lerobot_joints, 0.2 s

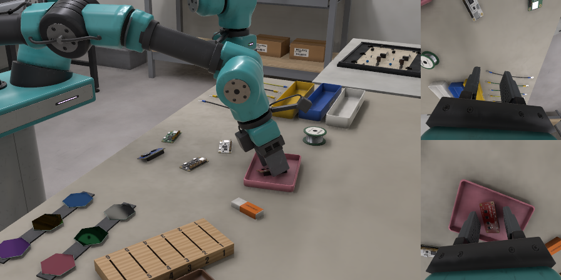R joints -18 82 33 -13 50 151, 887 42 27, 31 24 -92, 76 -64 8, 46. L joints -9 43 92 -25 51 -71, 685 205 133, 0 0 -100, -99 13 0, 40. Camera 1312 -791 507, -52 74 -42, 82 57 0
{"right_j1.pos": -18.0, "right_j2.pos": 82.0, "right_j3.pos": 32.9, "right_j4.pos": -13.5, "right_j5.pos": 50.4, "right_j6.pos": 151.4, "right_grip.pos": 49, "left_j1.pos": -9.1, "left_j2.pos": 43.1, "left_j3.pos": 91.6, "left_j4.pos": -25.5, "left_j5.pos": 51.4, "left_j6.pos": -71.2, "left_grip.pos": 43}

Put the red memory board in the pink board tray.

{"right_j1.pos": -18.4, "right_j2.pos": 80.7, "right_j3.pos": 32.8, "right_j4.pos": -13.4, "right_j5.pos": 51.8, "right_j6.pos": 151.5, "right_grip.pos": 49, "left_j1.pos": -9.1, "left_j2.pos": 43.1, "left_j3.pos": 91.6, "left_j4.pos": -25.5, "left_j5.pos": 51.4, "left_j6.pos": -71.2, "left_grip.pos": 43}
